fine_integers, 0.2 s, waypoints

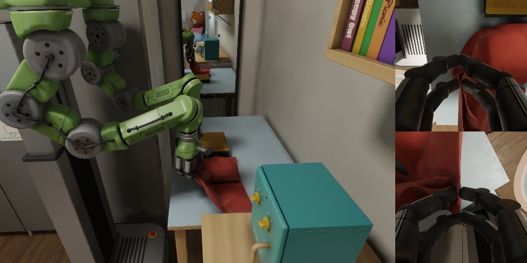R 388 -141 911, 0 0 -100, -57 -82 0, 0, tips 19 -9 145, 18 5 143, -18 5 143, -18 -5 143. L 402 91 912, 0 1 -100, 100 -2 0, 0, tips 19 1 146, 18 -8 147, -18 -7 147, -18 8 147. Base. Camera 401 -803 1444, 2 88 -48, 100 -4 -2
38765,-14101,91071,-29966,9338,29,0,1885,-931,14483,1842,483,14279,-1842,462,14280,-1842,-458,14278,40156,9089,91205,-22385,-21866,-130,0,1885,112,14635,1842,-755,14737,-1842,-729,14742,-1842,751,14700,0,0,0

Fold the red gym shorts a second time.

41461,-14113,94879,-29997,9266,20,0,1849,2080,12586,1842,-3228,11430,-1842,-3057,11555,-1842,3059,11554,43003,9287,95177,-22494,-21463,-431,0,1862,-3193,12062,1842,3928,10782,-1842,4009,10681,-1842,-3972,10844,-21,43,-1
